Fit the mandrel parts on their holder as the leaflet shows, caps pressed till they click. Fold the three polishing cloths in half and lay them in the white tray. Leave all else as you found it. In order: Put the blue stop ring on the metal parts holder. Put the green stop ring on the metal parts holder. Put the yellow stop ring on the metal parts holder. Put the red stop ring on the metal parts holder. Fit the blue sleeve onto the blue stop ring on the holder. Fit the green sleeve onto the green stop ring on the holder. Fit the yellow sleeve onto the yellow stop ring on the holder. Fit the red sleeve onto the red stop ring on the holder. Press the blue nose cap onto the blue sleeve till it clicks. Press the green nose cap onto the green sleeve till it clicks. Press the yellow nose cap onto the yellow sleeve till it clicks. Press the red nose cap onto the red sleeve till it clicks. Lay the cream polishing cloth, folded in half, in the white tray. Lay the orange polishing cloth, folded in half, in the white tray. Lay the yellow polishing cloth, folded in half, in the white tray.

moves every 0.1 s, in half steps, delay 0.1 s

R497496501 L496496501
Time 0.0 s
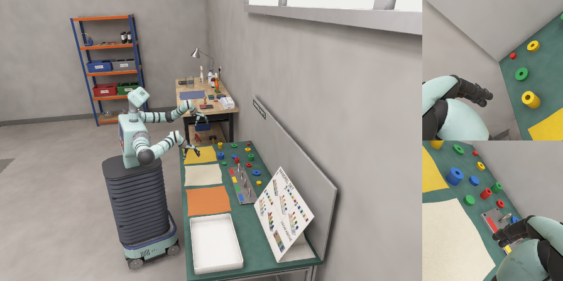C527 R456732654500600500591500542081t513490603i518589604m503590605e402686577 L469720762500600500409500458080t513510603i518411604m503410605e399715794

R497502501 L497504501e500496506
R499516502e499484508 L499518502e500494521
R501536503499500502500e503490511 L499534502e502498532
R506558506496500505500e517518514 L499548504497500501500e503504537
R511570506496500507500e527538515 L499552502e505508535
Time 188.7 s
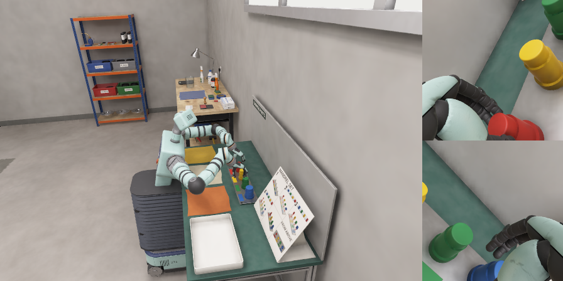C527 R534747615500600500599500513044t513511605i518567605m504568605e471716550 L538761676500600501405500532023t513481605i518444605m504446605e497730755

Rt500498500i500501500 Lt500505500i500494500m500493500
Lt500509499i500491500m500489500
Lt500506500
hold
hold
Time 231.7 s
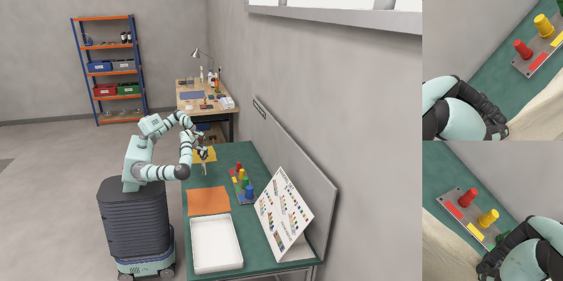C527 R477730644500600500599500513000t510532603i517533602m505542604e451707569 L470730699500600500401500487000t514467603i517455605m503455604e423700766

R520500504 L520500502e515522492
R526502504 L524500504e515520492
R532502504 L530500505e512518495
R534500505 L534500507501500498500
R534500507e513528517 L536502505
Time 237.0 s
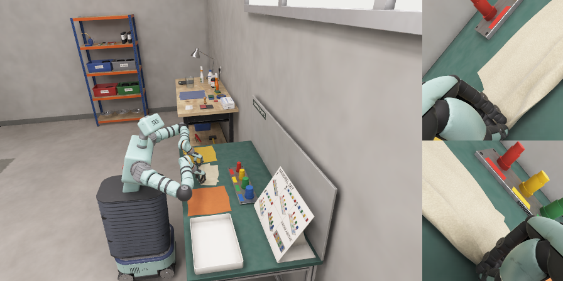C527 R470776644500600500599500514000t510532602i517534602m504543604e451740566 L463776698500600500401500487000t514467603i518455605m504454605e426730769

Rt503482502i501528503m500517500 Lt499521501i500478500m500484500
Rt502481503m500517501 Lt499519501m500485500
Rt500489501i499513500
Ri499508500 Lt500504500i500497500
Rt500499500
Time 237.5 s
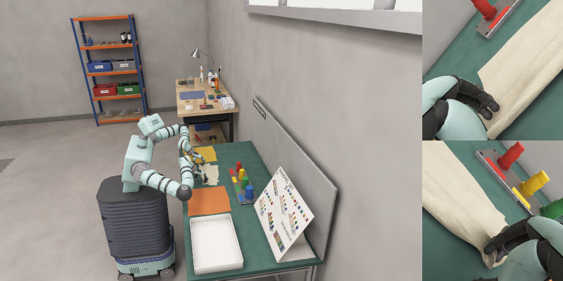C527 R470776644500600500599500514035t513516604i518562605m503563605e451740566 L463776698500600500401500487041t513487604i518434605m503434605e426730769

Ri499504500
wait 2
Rm500499500
Ri500501500
Rm500498501
hold
Ri500501500
R497494501 L498492499
R497490501i501500500m501499499 L498482499
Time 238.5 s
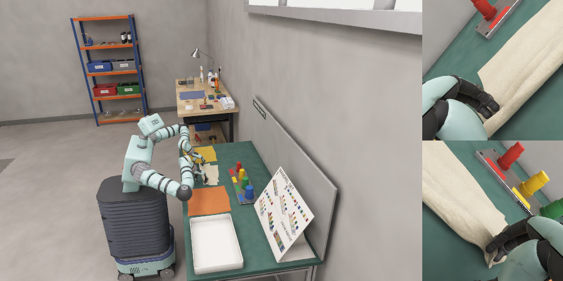C527 R470776644500600500599500514037t512515604i517565605m503564606e451740566 L463776698500600500401500487042t513488604i518434605m503433605e426730769

R498484499 L501470498
R498478499 L507464498500502500500
R498476499 L511470499500510500500
R503472499i500499500m499501500 L509482499501520498500
R511476499500502500500 L508492501501526498500
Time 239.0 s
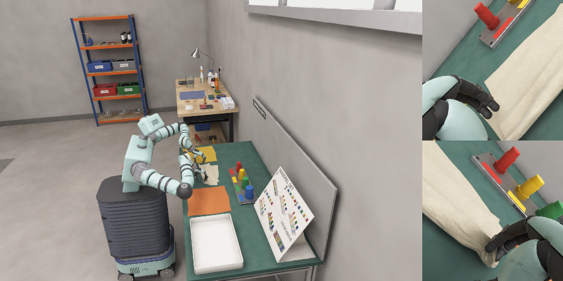C527 R471772643500600500599500514036t512515604i518565605m504563605e452737566 L465769698500600500400500492042t513488604i518434605m503433605e426726769

R520482498501506498500 L509496499500528500500
R525490495501510498500 L511496497498528499500
R525494493501510498500e501508504 L513496498498528499500
R525496495499508497500e503512505 L515496499500526500500
R527496496499508497500 L516496497501526498500
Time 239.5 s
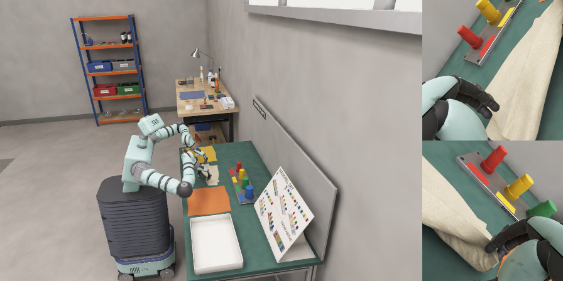C527 R477769642501600500600499507037t512515604i518564605m503564605e452735566 L469769697500600500402500519042t513488604i518434605m503433605e422730773

R527496496501508498500 L516498497498528499500
R525496495501508498500 L513496498498528499500
R525500495501508498500 L513496498501528498500
R522504497501508498500 L516496497501528498500
R518510497 L516498497498528499500
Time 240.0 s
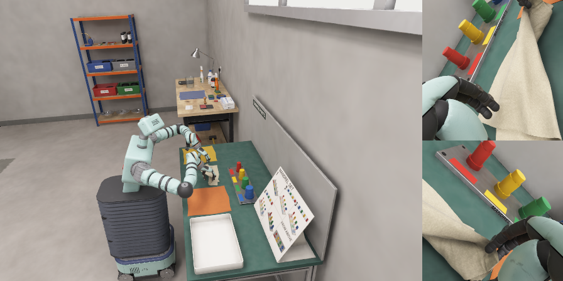C527 R485769641502600500600498499036t512515604i518564605m503564605e453736567 L474769697501600500410501544042t513488604i518434605m503433605e421733774

R513514498 L513498498498528499500
R506512500 L513496498500528500500
R503508499 L516496497500526500500
R501504498 L514496496500526500500
L513496498500528500500
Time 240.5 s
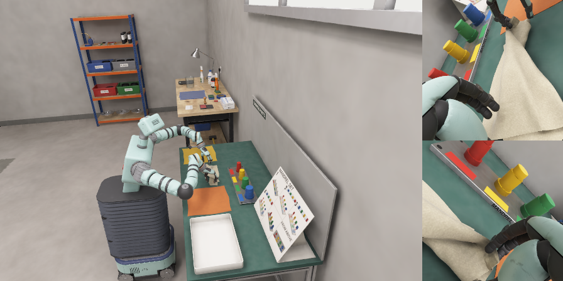C527 R488773641502600500600498498036t512515604i518564605m503564605e452739568 L478769696500600499425501566042t513488604i518434605m503433605e421736773

R497498501 L516496497498528499500
L516498497499528497500
L513498498501528498500
L513496498500528500500
L516496497500526500500
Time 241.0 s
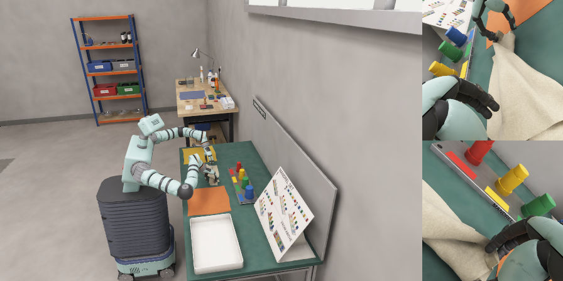C527 R488773641502600500600498498036t512515604i518564605m503564605e452740568 L483769695501600498445502584042t513488604i518434605m503433605e424738771

L516496497501526498500
L515496499501528498500
L513496498500528500500
L511498497500526500500
L511498497500526500500
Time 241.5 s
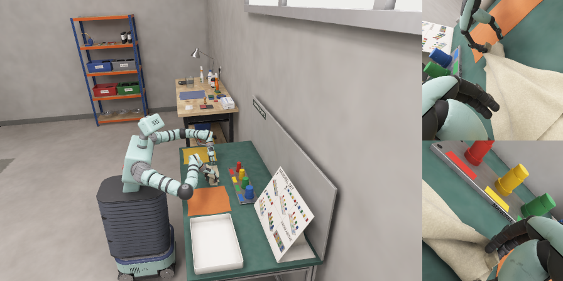C527 R488773641502600500600498498036t512515604i518564605m503564605e452740568 L488769695500600498469502595042t513488604i518434605m503433605e428740765

L509496497501528498500
L507498498501528498500
L511504499500522500500
L522512497500512500500
L526516498
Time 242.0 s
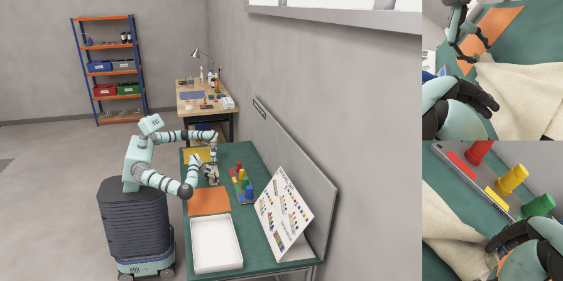C527 R488773641502600500600498498036t512515604i518564605m503564605e452740568 L491770694500600498492502600042t513488604i518434605m503433605e433741759

L517516499
L508512501
L502504501
hold
hold
R492496499
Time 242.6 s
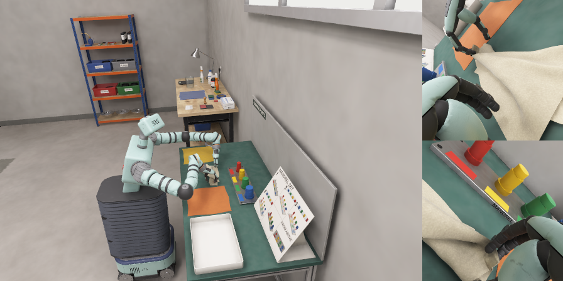C527 R488773641502600500600498498036t512515604i518564605m503564605e452739568 L495773694500600498493502600042t513488604i518434605m503433605e435743755

R485494499
R481494500499498502500
R475494500
R468494500499496502500
R466496502499496502500
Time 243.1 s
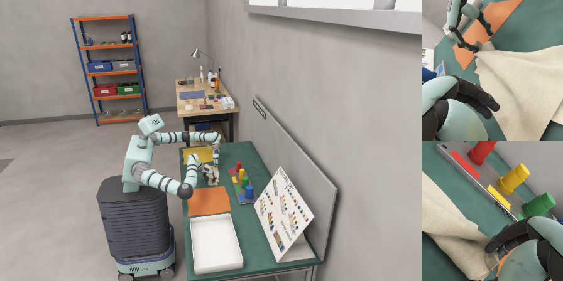C527 R484773641501600500600499499036t512515604i518564605m503564605e452738567 L495773694500600498492502600042t513488604i518434605m503433605e435743755

R464500501499496502500
R464500501500496500500
R465502499500496500500
R465504499500496500500
R464504501500496500500
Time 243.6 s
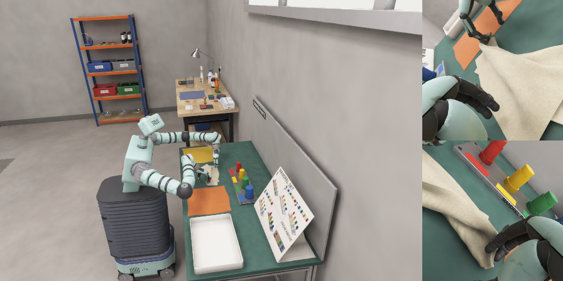C527 R475773641501600500600499503036t512515604i518564605m503564605e452737566 L495773694500600498492502600042t513488604i518434605m503433605e435743755

R466502502500496500500
R468502500500496500500e497510501
R473502500500496500500
R479500500
R485500499
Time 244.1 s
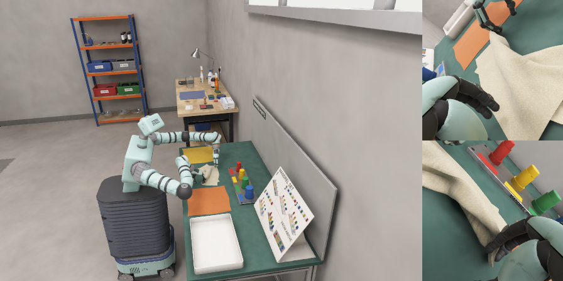C527 R467775641502600500600498507037t512515604i518564605m503564605e452738566 L495773694500600498492502600042t513488604i518434605m503433605e435742755

R491498501
R496496501
hold
hold
Rm500507500
Rm500515501
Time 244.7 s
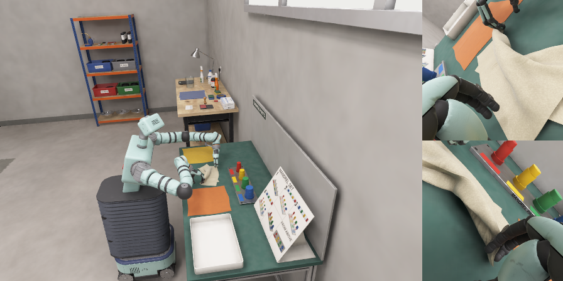C527 R465775641501600500600499507037t512515604i518564605m503564605e452737566 L495773694500600498492502600042t513488604i518434605m503433605e435742755

Rm501515501
Rm501515500
Rm500515499
Rm500513499
hold
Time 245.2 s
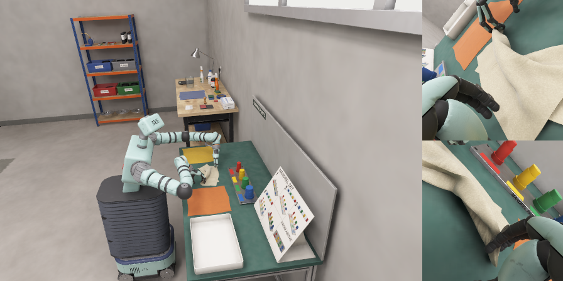C527 R465775641501600500600499507047t512515604i518564605m504584606e452737566 L495773694500600498492502600042t513488604i518434605m503433605e435742755

hold
hold
R497492501
R497488501
R496484499
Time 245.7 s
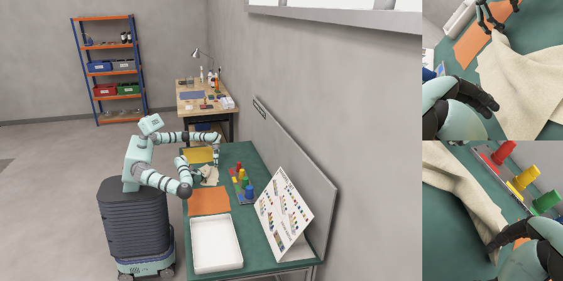C527 R465775641502600500600498507051t513515604i518564605m504592605e452737566 L495773694500600498492502600042t513488604i518434605m503433605e435742755

R496480499
R497476501501498498500
R497474501
R497474501
R497478501
